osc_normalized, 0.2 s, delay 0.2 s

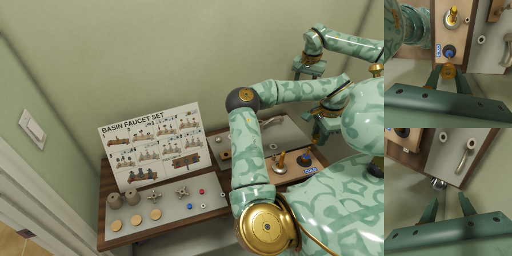R 595 -192 1080, 0 0 -100, 76 65 0, 49. L 359 -115 1036, 0 0 -100, 99 -15 0, 35. Base. Camera -97 381 1675, 71 -9 -70, -23 -97 -10

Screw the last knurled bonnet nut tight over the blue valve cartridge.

[0.000, 0.000, 0.000, 0.000, 0.000, 0.000, 0.11, 0.001, 0.000, -0.028, 0.000, 0.000, 0.000, 0.55, 0.000, 0.000, 0.000]
